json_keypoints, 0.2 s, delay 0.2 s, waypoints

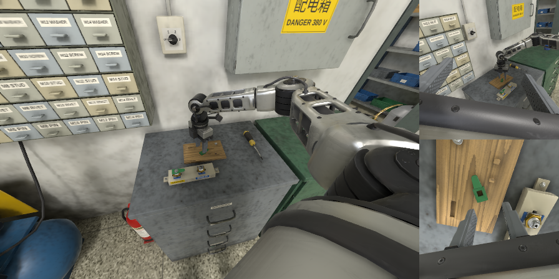R 500 -299 69, -1 0 -100, -100 -1 1, 42. L 331 255 512, 39 -92 -7, -87 -34 -37, 110. Base. Head -37 40. Camera 108 -51 502, 61 -46 -64, -60 -80 0
{"right": {"points": [500.7, -299.3, 189.5, 531.0, -298.6, 69.3, 469.2, -299.4, 69.6]}, "left": {"points": [284.5, 365.6, 520.1, 274.4, 233.4, 487.7, 387.1, 277.0, 535.6]}, "base": [0.0, 0.0, 0.000], "head": [-0.645, 0.698]}

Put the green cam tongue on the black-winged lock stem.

{"right": {"points": [511.9, -308.7, 178.1, 542.9, -306.9, 58.1, 481.3, -311.4, 58.0]}, "left": {"points": [285.3, 365.1, 520.3, 275.1, 232.9, 488.1, 387.9, 276.5, 535.9]}, "base": [-0.2, 0.0, 0.000]}
